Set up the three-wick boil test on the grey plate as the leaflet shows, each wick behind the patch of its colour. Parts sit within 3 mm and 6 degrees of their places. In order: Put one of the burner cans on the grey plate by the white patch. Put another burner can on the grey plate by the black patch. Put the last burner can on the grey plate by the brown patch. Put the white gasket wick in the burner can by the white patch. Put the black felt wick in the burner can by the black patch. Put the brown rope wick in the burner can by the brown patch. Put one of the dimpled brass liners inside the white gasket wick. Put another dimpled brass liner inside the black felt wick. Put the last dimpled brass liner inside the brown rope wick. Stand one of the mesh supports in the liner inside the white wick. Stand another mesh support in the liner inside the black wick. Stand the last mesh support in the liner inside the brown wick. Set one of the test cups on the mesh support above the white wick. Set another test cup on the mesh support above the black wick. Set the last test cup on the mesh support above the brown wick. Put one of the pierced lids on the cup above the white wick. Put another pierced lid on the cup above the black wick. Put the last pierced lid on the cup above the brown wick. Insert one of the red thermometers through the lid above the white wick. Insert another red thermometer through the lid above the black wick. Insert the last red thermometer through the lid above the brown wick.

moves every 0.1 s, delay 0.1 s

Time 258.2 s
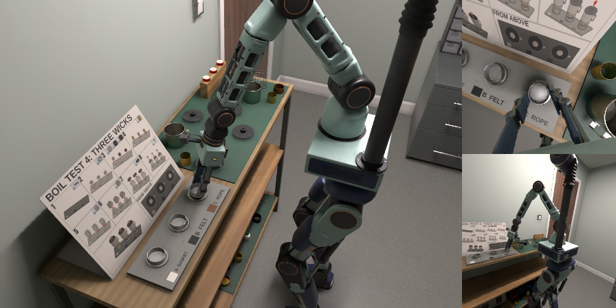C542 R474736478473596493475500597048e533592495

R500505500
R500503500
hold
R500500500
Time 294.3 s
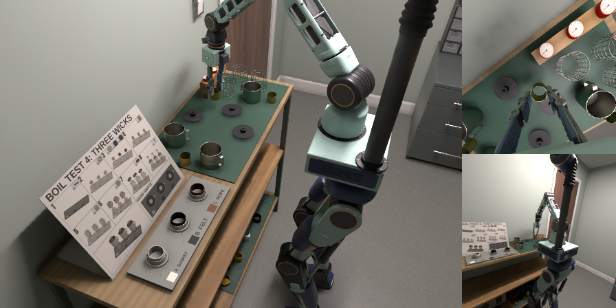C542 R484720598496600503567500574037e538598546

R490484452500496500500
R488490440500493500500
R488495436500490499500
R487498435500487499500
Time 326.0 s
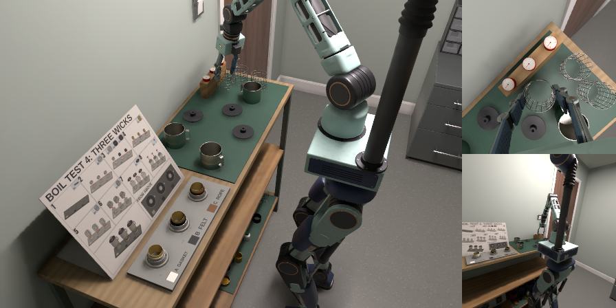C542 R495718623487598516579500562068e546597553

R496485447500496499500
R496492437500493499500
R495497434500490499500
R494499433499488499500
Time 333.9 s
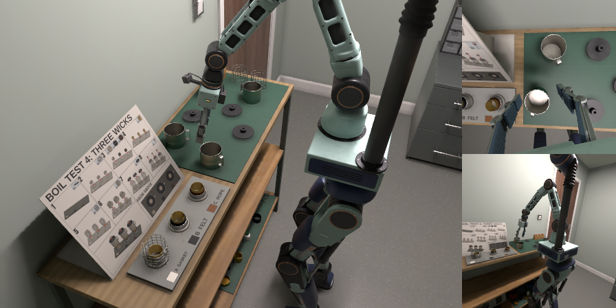C542 R478714529480598503518500598087e552581519

R517499564501515499500
R518499565501516499500
R517500564501516500500
R517500565501516500500
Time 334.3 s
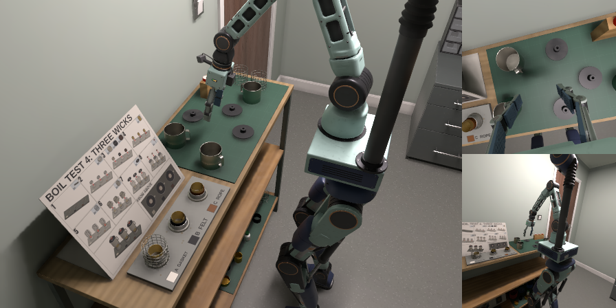C542 R487714561482598508543501590087e553582527

R517499564501515500500
R518500565500515500500
R518499565500515500500
R517499565501515500500
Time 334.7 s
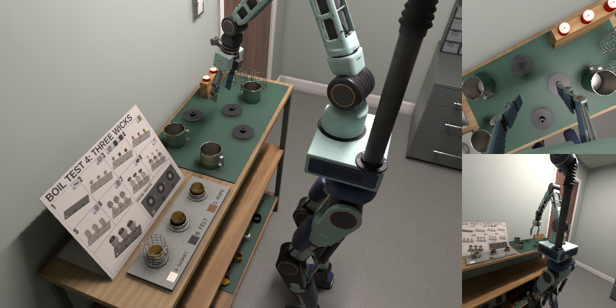C542 R494713586484598511561501580087e553586537

R517500563501515500500
R518500564501515500500
R517500565501513500500
R517499565501511500500
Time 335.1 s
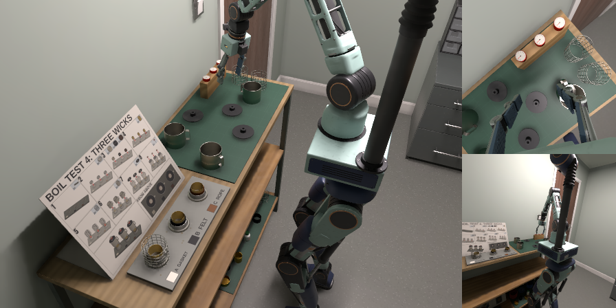C542 R501713614487598515577501564087e551592549

R517501564501509500500
R517505562501507500500
R515511553501504500500
R511518539501502501500
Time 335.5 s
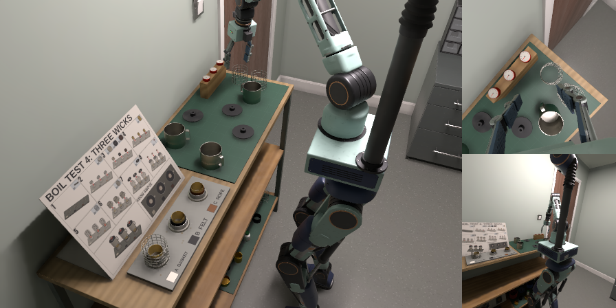C542 R509714641490598516584500554087e550604564

R506521523
R501519509
R499512501
hold
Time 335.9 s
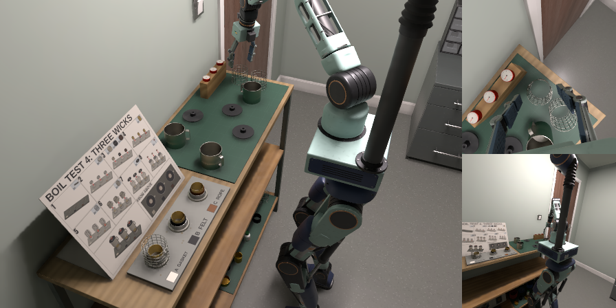C542 R511722650489598516585501553087e550610570

hold
R499500500
hold
R500505500
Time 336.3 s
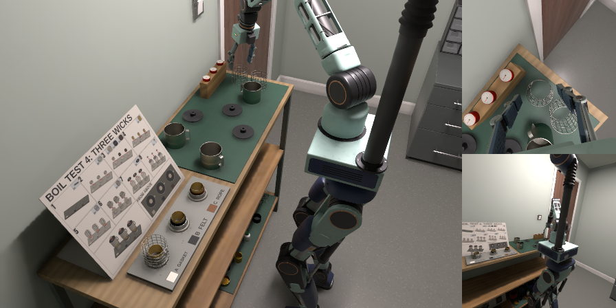C542 R511723650489598517585500553087e550610570

R500514499
R500520498
R500520499
R501514500
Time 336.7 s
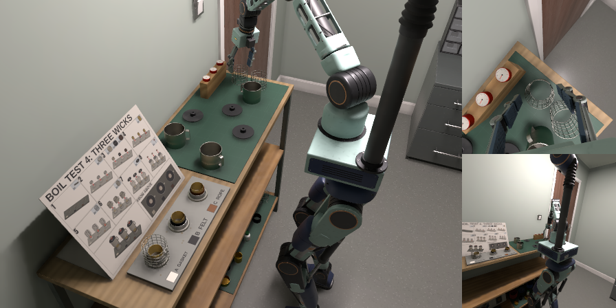C542 R511729649489598517584500553087e549613572

R501507500
R500502500500500500476
hold
hold
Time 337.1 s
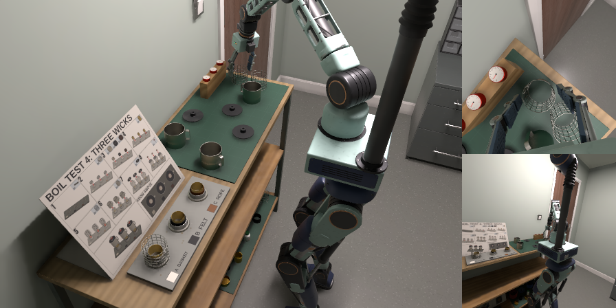C542 R511732650489598517584500553075e549614572

hold
hold
hold
R500496500500500500493
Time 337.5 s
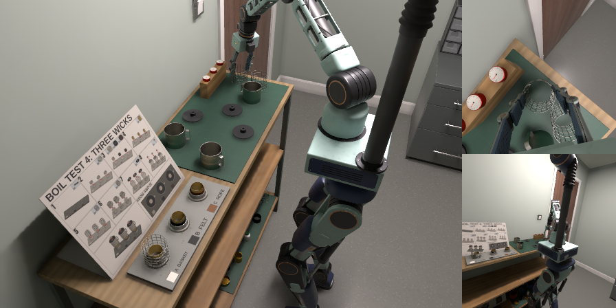C542 R511732650489598517584500553068e549614572

R500488500
R500475500500500500504
R500463499
R498461491
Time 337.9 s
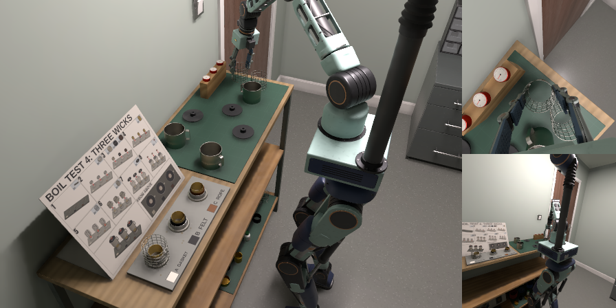C542 R511725650489598517585500553068e550609569

R494468477500499499500
R490478461500497499500
R486488447500495499500
R484494438499492500500
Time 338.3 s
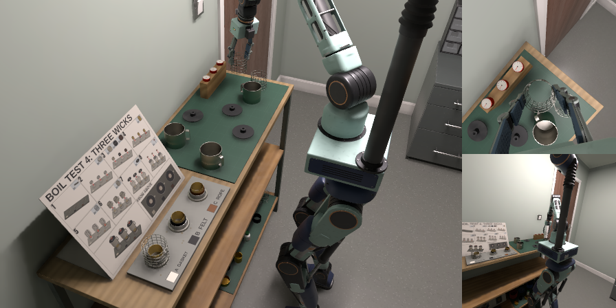C542 R508712637489598517583500556068e551597557

R484498435499490500500
R484499436499488499500
R484500436499485499500
R483500434499484500500
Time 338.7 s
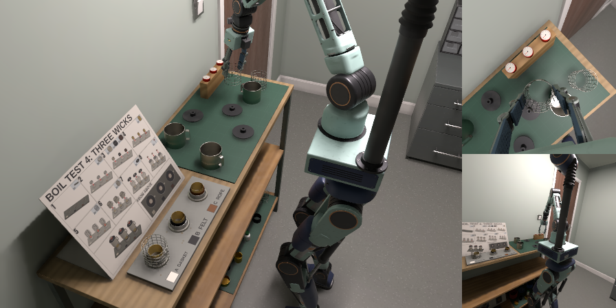C542 R501711609486598515573499569068e553588543

R484500435499484500500
R484499436499484500500
R484499436499484500500
R484500436499484499500
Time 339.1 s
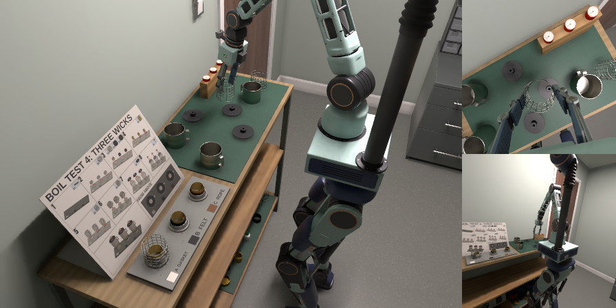C542 R493711578483598511552500586068e556582531

R483500435499483499500
R483499435499484500500
R484500435499484500500
R484500435499484500500
